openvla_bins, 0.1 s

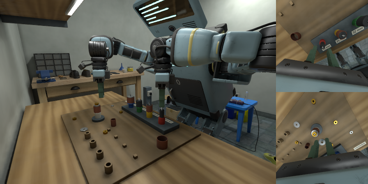R -176 11 676, 0 96 26, -12 -26 96, 23. L 96 41 562, 2 97 25, 18 -25 95, 34. Base. Camera 308, -3 -97 -25

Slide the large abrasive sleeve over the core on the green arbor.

147 126 123 128 128 128 37 126 130 117 128 128 128 116 128 128 128
